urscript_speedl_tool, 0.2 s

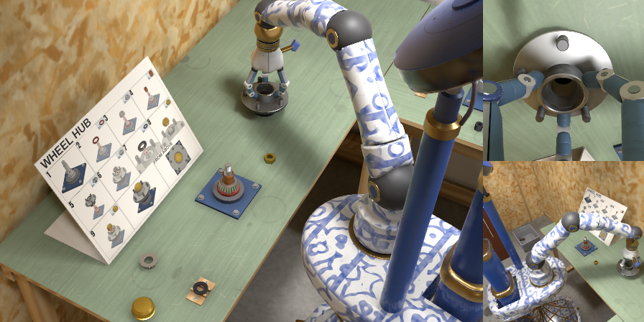R 67 1281 1483, -1 100 0, 4 0 -100, 50, tips 0 -33 146, 27 16 145, -30 18 146. Base. Camera 2203, 0 73 69, 100 0 0

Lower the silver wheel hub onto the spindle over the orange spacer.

speedl(in_tool([-0.010, 0.012, -0.101, 0.00, -0.01, 0.06]), a=5)
rq_move(192)
set_thumb([0.000, 0.000, 0.000])
set_index([0.000, 0.000, 0.000])
set_middle([0.000, 0.000, 0.000])
set_base([0.000, 0.000, 0.00])
